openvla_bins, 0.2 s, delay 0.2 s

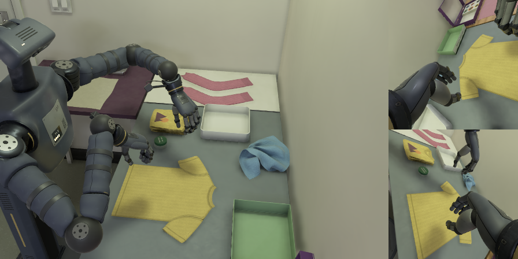R -198 102 1292, -1 80 60, 80 -36 49, 27, tips 15 26 124, 21 69 126, 4 68 125, -12 69 122, -28 71 109. L -44 -6 1430, -1 80 60, -64 -47 61, 35, tips 15 -22 124, 21 -72 125, 4 -72 125, -12 -73 122, -27 -75 109. Base. Camera 1042, 1 -80 -60

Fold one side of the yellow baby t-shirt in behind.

124 126 152 129 108 113 77 128 128 128 128 128 128 128 128 128 128 128 128 128 128 128 132 137 139 128 148 144 94 128 128 128 128 128 128 128 128 128 128 128 128 128 128 128 128 128 128
